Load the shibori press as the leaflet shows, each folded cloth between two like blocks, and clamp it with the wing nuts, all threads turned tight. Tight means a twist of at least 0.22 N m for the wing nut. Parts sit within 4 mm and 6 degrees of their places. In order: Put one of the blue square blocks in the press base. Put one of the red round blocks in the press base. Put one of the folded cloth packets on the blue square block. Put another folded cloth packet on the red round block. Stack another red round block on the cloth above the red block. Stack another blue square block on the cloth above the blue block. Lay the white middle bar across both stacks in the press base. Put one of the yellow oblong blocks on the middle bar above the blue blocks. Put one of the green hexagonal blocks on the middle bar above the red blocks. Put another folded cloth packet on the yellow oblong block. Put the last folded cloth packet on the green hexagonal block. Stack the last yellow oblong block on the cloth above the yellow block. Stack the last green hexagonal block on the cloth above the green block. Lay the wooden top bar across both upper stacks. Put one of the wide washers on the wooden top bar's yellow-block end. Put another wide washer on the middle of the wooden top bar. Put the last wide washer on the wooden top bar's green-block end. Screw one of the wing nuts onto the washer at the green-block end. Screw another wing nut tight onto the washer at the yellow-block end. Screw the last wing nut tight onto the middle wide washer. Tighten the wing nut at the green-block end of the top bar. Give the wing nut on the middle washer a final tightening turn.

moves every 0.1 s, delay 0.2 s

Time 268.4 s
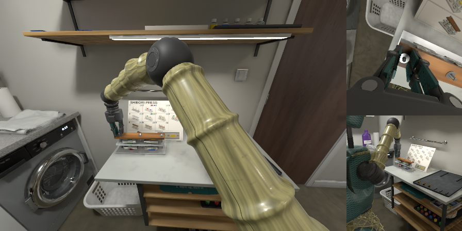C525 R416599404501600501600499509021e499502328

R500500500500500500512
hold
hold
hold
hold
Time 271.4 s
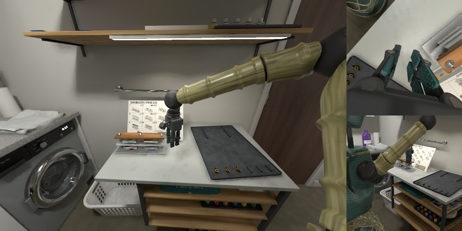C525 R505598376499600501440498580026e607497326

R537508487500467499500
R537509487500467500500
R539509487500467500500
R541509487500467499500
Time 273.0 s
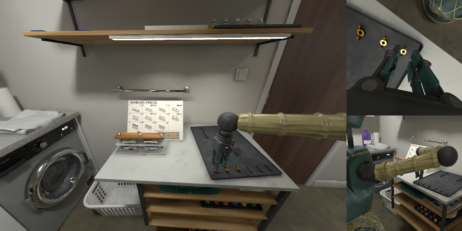C525 R559616359499600499403499477026e663540302

R500523501501507499500
R500521501500504499500e499506507
R500517500
R500512500
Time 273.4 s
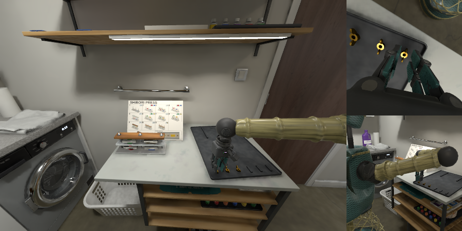C525 R559625359501600500401501486026e662541304

R499506500
hold
hold
hold
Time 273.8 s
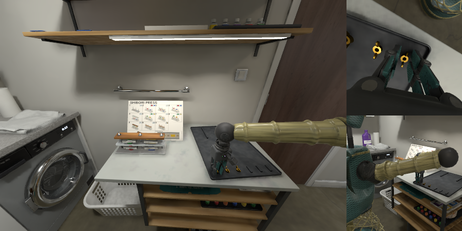C525 R559628359501600500401501486026e662542305

R500499499501501500481
hold
R499500500500500500500
R499500500
hold
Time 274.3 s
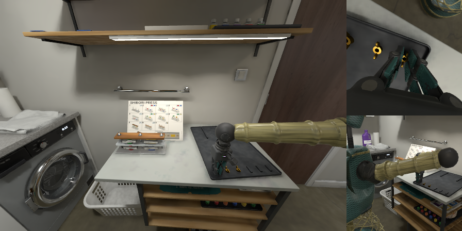C525 R559628359501600501401501487012e662542305

hold
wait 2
R499487500
R497474501
R484466504
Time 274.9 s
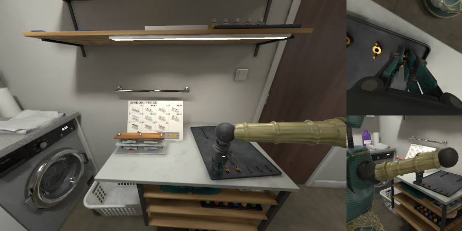C525 R559628359501600501401501487012e662542304

R469465508
R454471513500499499500e461461530
R445479515500498500500e452463537
R441485517500497501500e447467538
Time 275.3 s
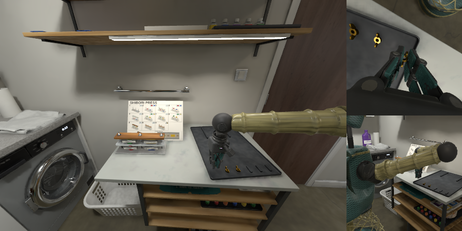C525 R550614362501600501401501487012e652528311

R440487517500496501500e446471536
R439487517500496501500e446477534
R439487517500496501500e445481532
R440488517500495501500e446485529
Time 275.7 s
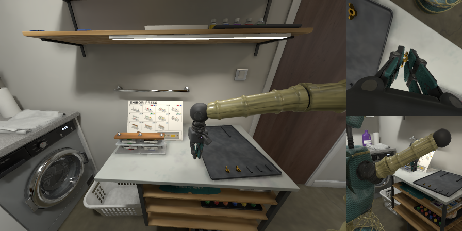C525 R524607369502600501402502482012e627515327

R440488518500495501500e445487526
R440488517501495501500e446490524
R440488517501495501500e446494522
R440487518501495501500e446496520
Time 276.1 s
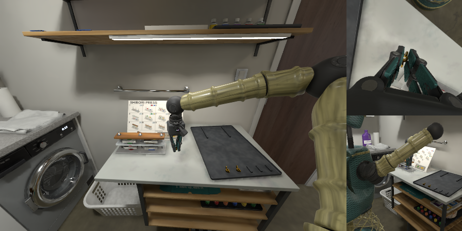C525 R498601376502600500403502475012e603509339

R440487518500495501500e446499518
R440487518500495501500e445500516
R440488518501496501500e445502514
R440487518501496501500e444504512
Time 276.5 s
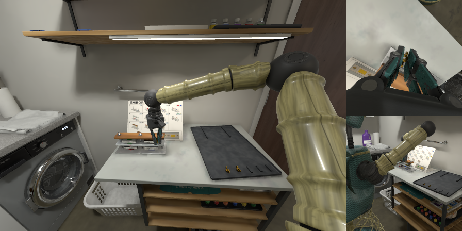C525 R472595383501600500405501468012e579508347

R440488518501495500500e443506510
R440488518501496500500e442508508
R441489518501497501500e443510506
R443491517501497501500e444512504
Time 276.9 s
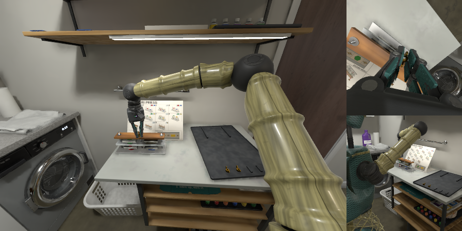C525 R446590390502600500408501461012e553510351

R448496516e447514502
R461504513
R477509509
R492507505
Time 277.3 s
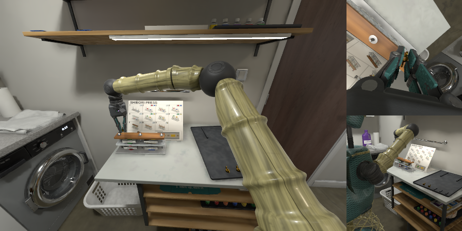C525 R422587397501600500409501459012e531516352

hold
hold
hold
hold
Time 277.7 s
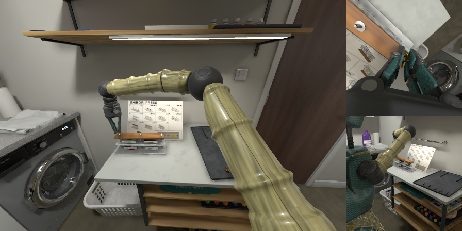C525 R418590398501600501409501459012e528517352

hold
R496501508
R493503515
R492507515
R494509511
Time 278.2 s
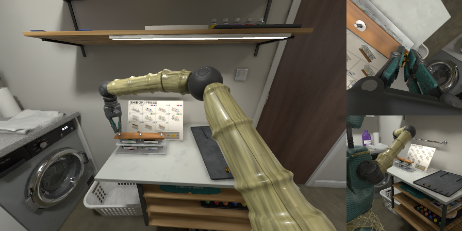C525 R417590401501600501409501459012e526519353

R497511505
R499511502
R500507500
hold
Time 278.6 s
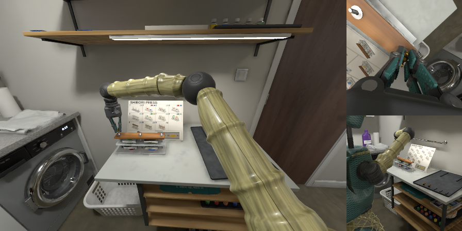C525 R415594405501600501409501459012e523522354

hold
hold
hold
hold
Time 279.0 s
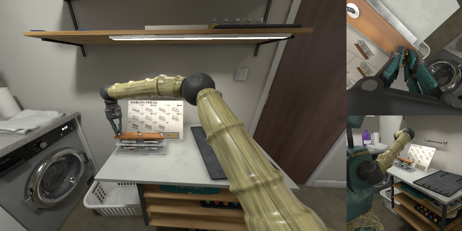C525 R415595405501600501409501459012e523523354

hold
R500500499
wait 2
R500499500
hold
R500501500
R500504500
R500507500
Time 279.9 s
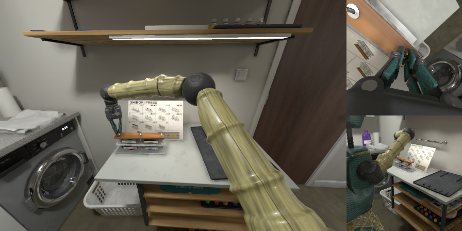C525 R415595404501600501409501459012e523522354

R500506500
R500504499
hold
hold
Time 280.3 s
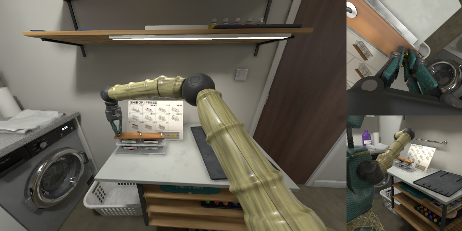C525 R415598405501600501409501459012e523523354

R500500500
R500501500
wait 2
R500501500499523500500e498497498
R500501500499546500500
R500501500500555499500e491487490
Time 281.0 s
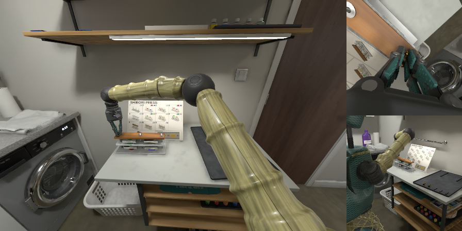C525 R415598405501600501407501462012e523523354

R500502499500556499500
R500502499500556499500
R500502499499556499500
R500502499499556499500e487487487
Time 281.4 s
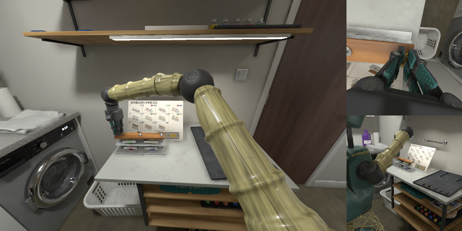C525 R415598405500600500409500541012e519516349

R500502499499556499500
R500502499499556499500
R500502499499556498500e484487484
R500502499499555498500
